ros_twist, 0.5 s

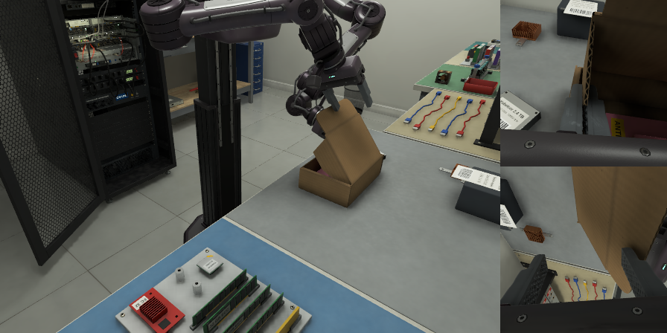R 540 -20 232, 20 52 -83, -92 -20 -35, 77. L 512 72 91, 92 23 -31, 26 -97 4, 2. Base. Camera 1017 -733 520, -67 54 -50, 63 78 0

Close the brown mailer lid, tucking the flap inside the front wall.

right_twist: {linear: {x: -0.027, y: 0.003, z: -0.078}, angular: {x: -0.09, y: 0.51, z: -0.02}}
right_gripper: {position: 0.077}
left_twist: {linear: {x: 0.000, y: 0.000, z: 0.000}, angular: {x: 0.00, y: 0.00, z: 0.00}}
left_gripper: {position: 0.003}
cmd_vel: {linear: {x: 0.000, y: 0.000}, angular: {z: 0.000}}
